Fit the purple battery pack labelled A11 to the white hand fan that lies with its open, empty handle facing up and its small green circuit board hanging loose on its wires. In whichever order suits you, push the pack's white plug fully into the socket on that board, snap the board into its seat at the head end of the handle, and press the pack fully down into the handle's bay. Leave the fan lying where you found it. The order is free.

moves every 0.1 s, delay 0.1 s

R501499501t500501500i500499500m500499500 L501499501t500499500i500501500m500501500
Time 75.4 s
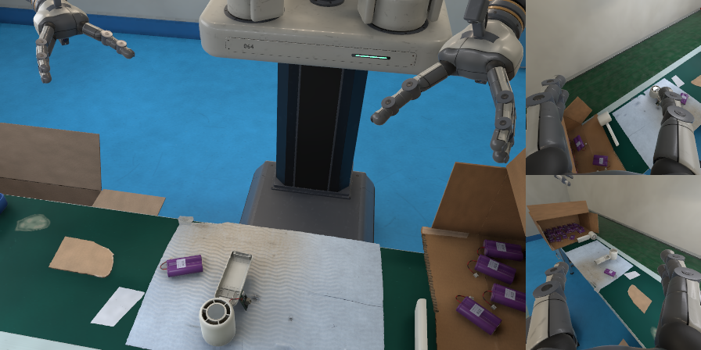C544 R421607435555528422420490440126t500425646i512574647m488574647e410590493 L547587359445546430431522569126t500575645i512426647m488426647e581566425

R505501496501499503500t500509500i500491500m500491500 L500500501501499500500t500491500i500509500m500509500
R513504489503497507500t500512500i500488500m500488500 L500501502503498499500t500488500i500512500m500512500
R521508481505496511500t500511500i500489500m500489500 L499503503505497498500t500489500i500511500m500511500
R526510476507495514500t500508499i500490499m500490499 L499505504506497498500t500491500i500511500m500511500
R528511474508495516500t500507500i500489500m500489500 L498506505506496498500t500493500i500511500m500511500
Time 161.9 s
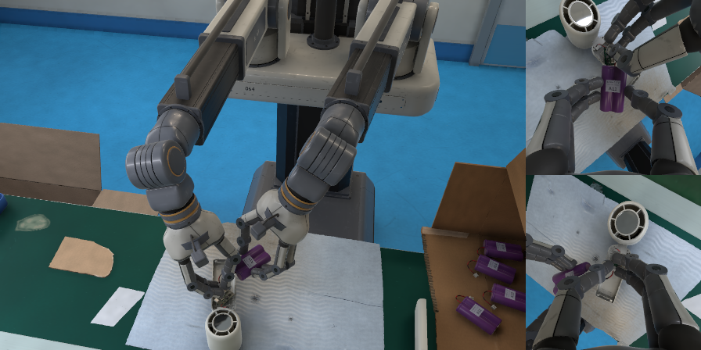C544 R478671362532593481411522461001t500490645i512508646m488509647e465615398 L492667373456590495436472571030t500523645i512478646m488475646e530613398

R496492494t500495500m500505500 L503499507
R492492495t500499500m500502500 L503499508
R489494496501500500500 L502498507
R490498499503504499500 L500498505498498498500
R493501502504508498500 L498498503496495495500
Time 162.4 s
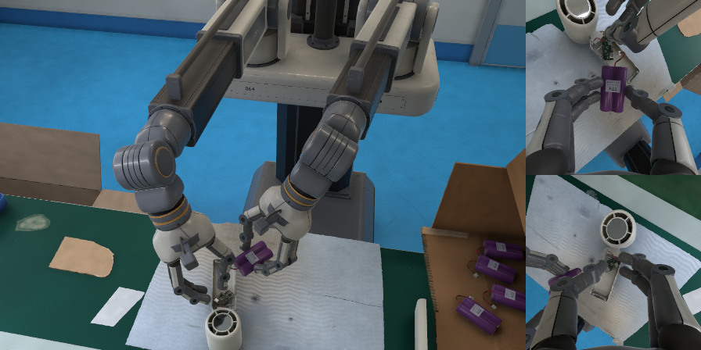C544 R475669359532593481411523461015t500483645i512515647m488516647e462613395 L493667375456590495435472571030t500523645i512478646m488475646e531614401

R494503506506512497500 L496498502495493494500
R493504507508514497500 L495498502494492493500
R492504506509515497500 L496498502493491492500
R492504506509515497500 L495498503493491491500
R493504507508515496500 L495499503494491492500
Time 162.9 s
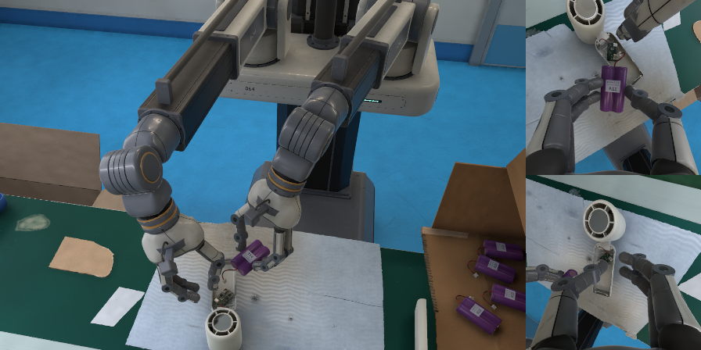C544 R471671361533593486406530484015t500483646i512515647m488516647e458614394 L492667376467593481425487565030t500523645i512478646m488475646e524612409

R493505506508514496500 L495499503494491492500
R493504506508513497500 L496499503494492493500
R494503506507513497500 L497498503495493494500i500507497
R496503506506510498500 L498498502496495495500
R499504505504507498500 L498498502497496496500
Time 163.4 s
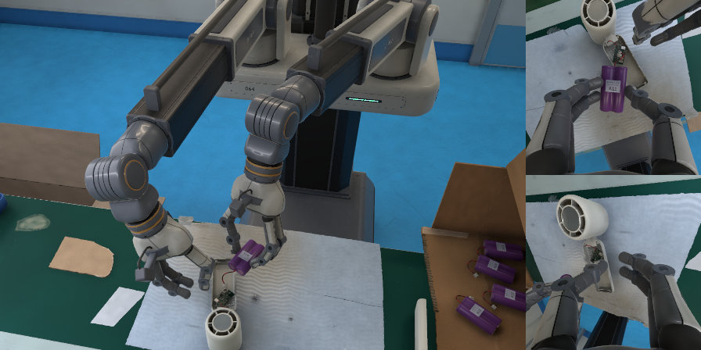C544 R467674364536593490408537513015t500484646i512515647m488516647e453617394 L490667376484593467415504553030t500523645i512478646m488475646e514612416

R503506505502504499500 L499499501498497497500
R505506505 L499499501498498498500
R505503503
hold
hold
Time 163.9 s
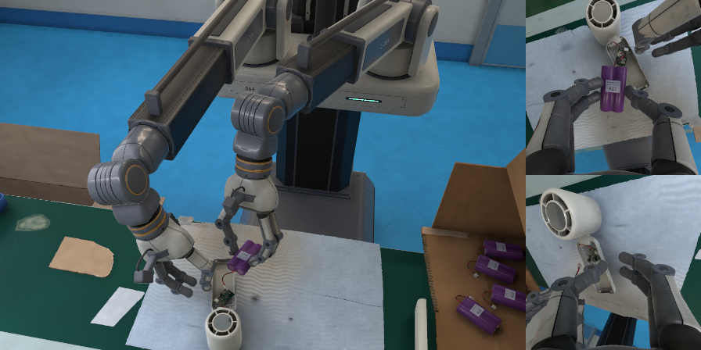C544 R468677366537593492410538521015t500484646i512515647m488516647e453620395 L489667376490592463413510548030t500523645i512478645m488475646e510612419

R500498501
hold
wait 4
R501498502 L502498501501502502500
R501498503 L503499500502503505500
R501498504 L505499499503505508500
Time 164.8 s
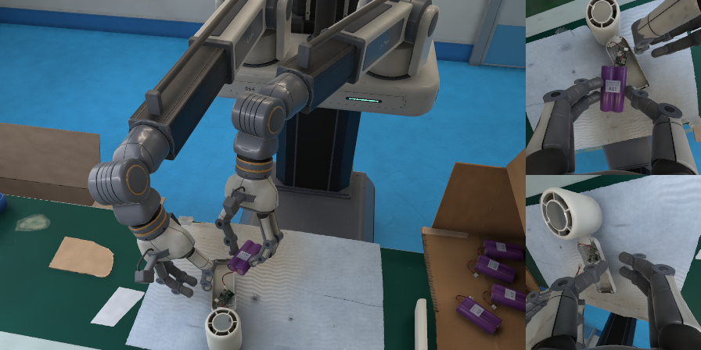C544 R468677366537593492410538521015t500484646i512515647m488516647e453620395 L489667376489593464414509549030t500523645i512478645m488475646e511612418

R501498505 L506500499504507509500
R502497505 L507501499505508510500
R502497505 L507502498505508512500
R502498506 L507503498505509513500
R501499507 L507504497505509513500
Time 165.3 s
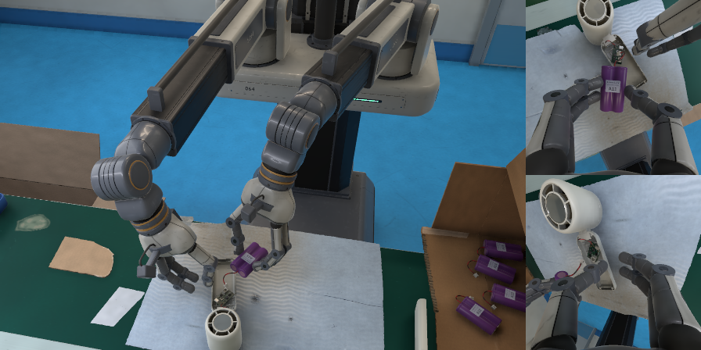C544 R469676368537593492410538520015t500484646i512515647m488516647e454619397 L492668375469592474420490559030t500523645i512478645m488475646e523614413

R501499506 L507505497505509513500
R502500506 L506506497505509512500
R502500505 L506506497505508511500t500488496i500506499
R501500505 L505506498504507510500
R501500504 L504505498503506508500
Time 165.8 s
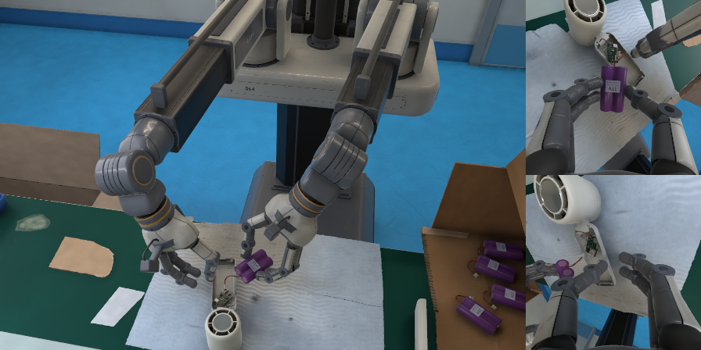C544 R469677371537593492410538521015t500484646i512515647m488516647e455620400 L494672374447584489435468569029t500523645i512478645m488475646e536620403

R501500504 L502503499503505506500
L502501500
hold
L500499501500500501500
hold
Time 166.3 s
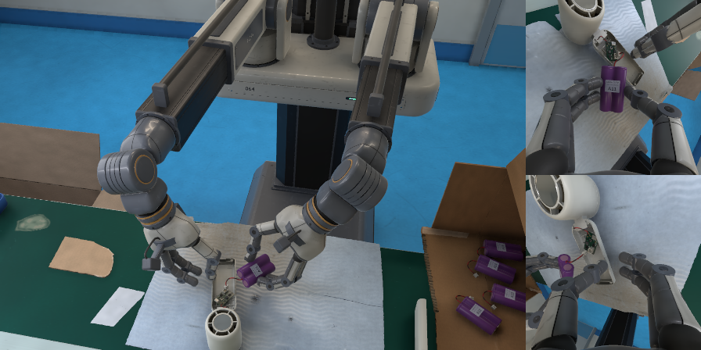C544 R470677372537593492410538521015t500484646i512515647m488516647e455620401 L495674373439579497443459572030t500523645i512477646m488475646e541624399

hold
hold
hold
hold
hold
